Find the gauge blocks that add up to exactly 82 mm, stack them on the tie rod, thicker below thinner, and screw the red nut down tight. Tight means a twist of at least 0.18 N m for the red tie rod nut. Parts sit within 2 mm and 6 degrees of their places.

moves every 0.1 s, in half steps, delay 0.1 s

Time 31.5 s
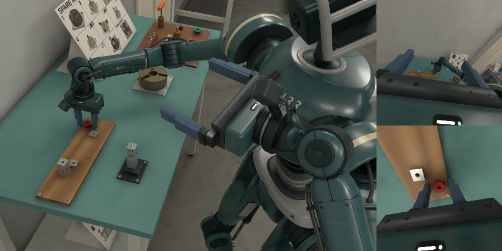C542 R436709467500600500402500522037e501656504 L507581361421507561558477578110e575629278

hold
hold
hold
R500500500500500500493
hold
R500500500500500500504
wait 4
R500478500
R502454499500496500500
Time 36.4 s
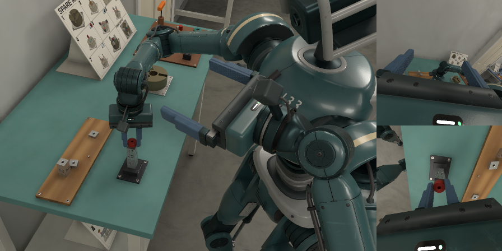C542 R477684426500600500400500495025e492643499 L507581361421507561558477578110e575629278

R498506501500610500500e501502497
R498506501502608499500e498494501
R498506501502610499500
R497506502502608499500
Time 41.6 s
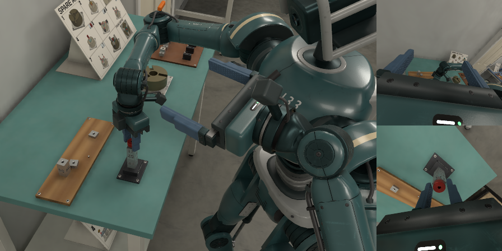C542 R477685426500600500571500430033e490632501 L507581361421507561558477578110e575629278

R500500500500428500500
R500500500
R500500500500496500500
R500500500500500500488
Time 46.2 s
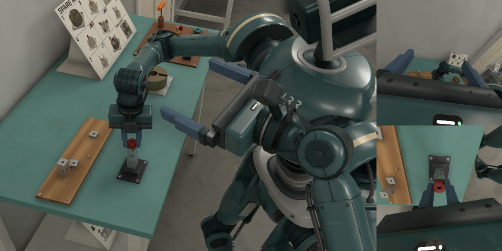C542 R477685426500600500600500507028e493646498 L507581361421507561558477578110e575629278

hold
R500500500500490500500
R500500500500452500500
R500500500500412500500
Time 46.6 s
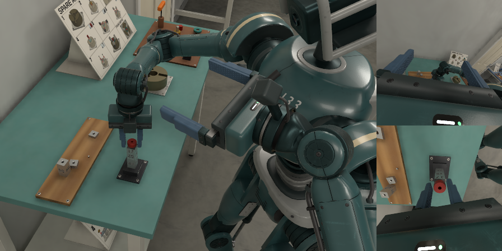C542 R477685426500600500600500510033e493646498 L507581361421507561558477578110e575629278

R500500500498390501500e495480503
R500500500498386501500
R500500500498384501500
R502500499500384500500
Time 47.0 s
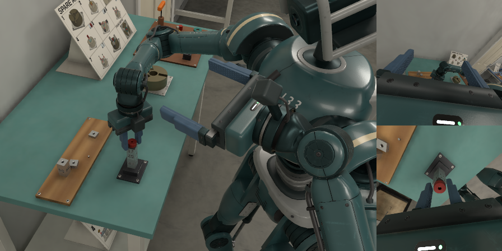C542 R477685426500600500569500572033e492643499 L507581361421507561558477578110e575629278

R500500500500384500500
R500500500500384500500
R500500500498384501500
R500500500498384501500
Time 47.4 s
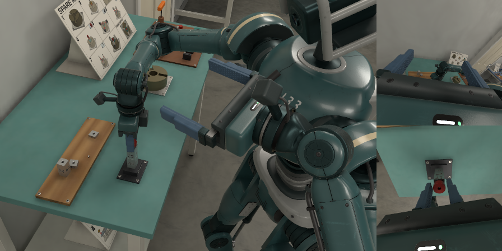C542 R477685426500600500502500600033e491641499 L507581361421507561558477578110e575629278

R500500500500384500500
R500500500500386500500
R500500500500386500500
R500500500497384499500e498484504
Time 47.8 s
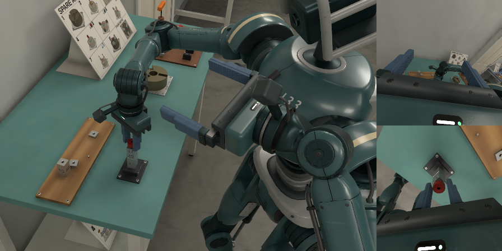C542 R477685426500600500421500561033e491639500 L507581361421507561558477578110e575629278

R500500500497382499500
R500500500498384501500
R500500500500386500500
R500498500500384500500
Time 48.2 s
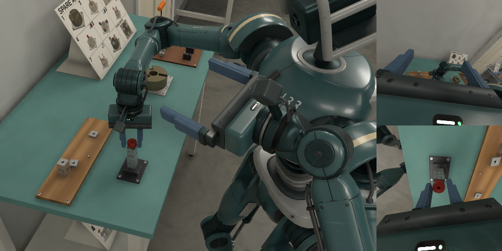C542 R477685426500600500402500482033e491636501 L507581361421507561558477578110e575629278

R500500500498384501500
R500500500498384501500
R500500500500384500500
R499500498500384500500
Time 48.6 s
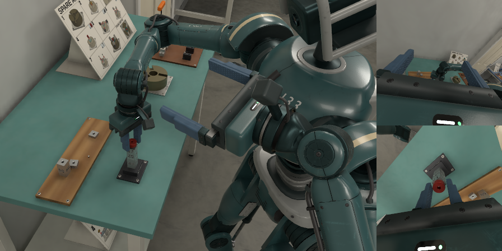C542 R477685426500600500438500421033e490635501 L507581361421507561558477578110e575629278

R499500498498384501500e498488501
R500500500498384501500
R501500502500386500500
R500500500500384500500
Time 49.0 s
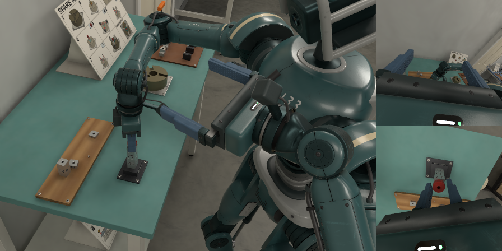C542 R477685426500600500518500402033e490633501 L507581361421507561558477578110e575629278

R500500500498384501500
R500500500498392501500
R500500500500432500500
R500500500500472500500
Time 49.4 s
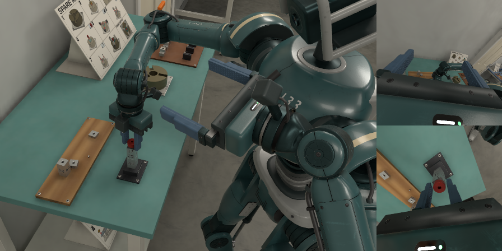C542 R477685426500600500584499446033e490632501 L507581361421507561558477578110e575629278

R500500500
R500500500500500500488
hold
hold
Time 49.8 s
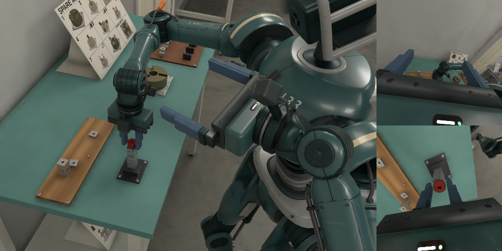C542 R477685426500600500594499466029e490631501 L507581361421507561558477578110e575629278

hold
hold
R498500501500502500496
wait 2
R498500501500546500500
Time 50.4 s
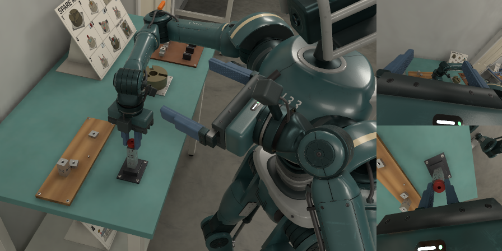C542 R477685426501600500594499465025e490631501 L507581361421507561558477578110e575629278

R498500501502592499500e499498498
R498500501502614499500
R498500501502616499500
R500500500502616499500
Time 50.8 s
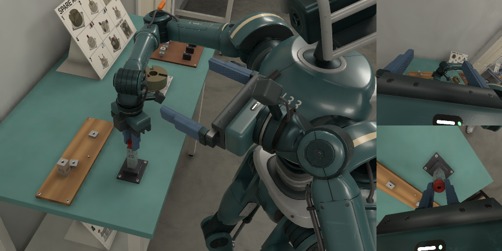C542 R477685426501600500564499423025e490631501 L507581361421507561558477578110e575629278

R500500500502616499500
R500500500502616499500
R500500500502616499500
R500500500502616499500
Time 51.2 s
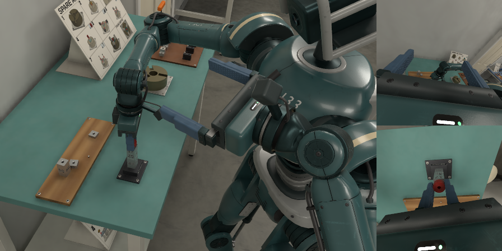C542 R477685426501600500486500401025e490633501 L507581361421507561558477578110e575629278

R499500498502616499500
R499500498502616499500
R499500498503616501500
R499500498503616501500
